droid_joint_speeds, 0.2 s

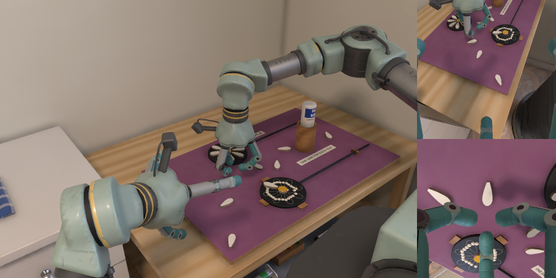R joints 105 24 -109 88 -105 92 -66, 550 -113 868, 4 0 -100, 16 -99 0, 24, tips 0 -20 133, 17 10 132, -17 10 133. L joints 47 48 -15 132 -109 91 -93, 417 128 1015, 29 -83 -48, -78 -49 39, 142, tips 0 82 147, 71 -41 147, -71 -41 147. Torso joints 249. Base. Camera 12 445 1430, 64 -57 -52, -68 -73 -3

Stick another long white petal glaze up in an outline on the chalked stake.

[-0.02, -0.02, 0.00, -0.05, 0.03, 0.02, -0.02, 0.83, 0.000, 0.000, 0.000, 0.000, 0.000, 0.000, 0.000, 0.000, 0.000, 0.00, 0.00, 0.01, 0.01, 0.00, 0.00, 0.00, 0.00, 0.000, 0.000, 0.000, 0.000, 0.000, 0.000, 0.000, 0.000, 0.000, 0.000, 0.000, 0.000, 0.00]
